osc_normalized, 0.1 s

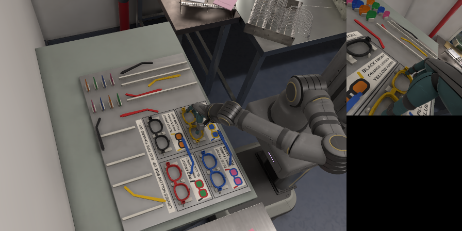R 388 -105 46, 22 2 -97, 3 -100 -1, 56, tips 14 -7 104, 12 86 104, 5 37 62. Base. Camera 755 419 1088, -25 -46 -85, -93 35 9

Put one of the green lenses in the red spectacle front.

[0.000, 0.000, 0.000, 0.000, 0.000, 0.000, -0.50, 0.000, 0.000, 0.000, 0.000, 0.000, 0.000, 0.000, 0.000, 0.000, 0.000, 0.000, 0.000]
